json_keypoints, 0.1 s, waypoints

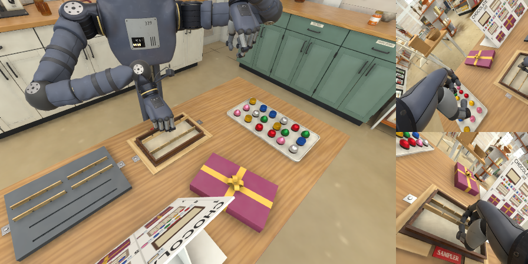R 481 4 19, 10 4 -99, 95 30 11, 0, tips 18 38 106, 20 52 108, 7 44 67, -10 41 59, -22 40 53. L 452 246 264, 0 0 -100, -100 0 0, 22, tips 16 -21 106, 17 -73 108, 6 -44 74, -10 -40 66, -22 -39 60. Base. Camera 966 -67 515, -64 26 -72, 33 94 4
{"right": {"points": [468.8, -1.0, 138.5, 471.8, 0.6, 18.2, 490.7, 6.5, 20.4], "thumb": [18.0, 38.2, 106.1], "index": [19.5, 52.4, 107.7], "middle": [6.6, 43.8, 66.7], "ring": [-9.8, 41.5, 59.1], "little": [-21.7, 40.3, 53.4]}, "left": {"points": [452.1, 245.7, 383.9, 430.8, 245.7, 263.9, 473.2, 245.7, 263.9], "thumb": [16.4, -20.8, 105.9], "index": [16.5, -72.6, 107.6], "middle": [6.2, -43.7, 74.2], "ring": [-9.8, -40.2, 66.3], "little": [-21.5, -38.9, 59.8]}, "base": [0.0, 0.0, 0.000]}

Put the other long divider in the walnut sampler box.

{"right": {"points": [465.4, 3.8, 136.5, 472.5, -0.1, 16.4, 491.4, 5.9, 19.0], "thumb": [18.5, 40.4, 105.0], "index": [19.0, 50.1, 106.8], "middle": [6.5, 43.8, 67.1], "ring": [-9.9, 40.9, 59.8], "little": [-21.4, 40.3, 53.7]}, "left": {"points": [452.3, 245.9, 383.9, 430.9, 245.9, 263.9, 473.5, 245.9, 263.9], "thumb": [16.3, -20.6, 105.9], "index": [15.6, -72.7, 107.6], "middle": [6.9, -43.7, 74.5], "ring": [-9.9, -40.1, 66.8], "little": [-20.4, -38.9, 59.8]}, "base": [-0.2, 0.0, 0.000]}
